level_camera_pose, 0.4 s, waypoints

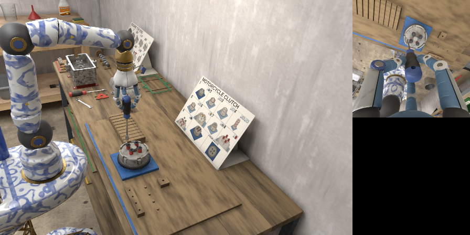R -154 597 973, 1 100 0, 32 -1 -95, 28, tips 0 -21 146, 20 11 150, -19 11 149. Base. Camera 919, 4 56 83, 100 -7 0
R461649493501600500532499405028t500500500i500500500m500500500 B500500500

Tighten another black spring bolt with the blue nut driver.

R463648494501600500583499445013t500505498i494497498m506497498
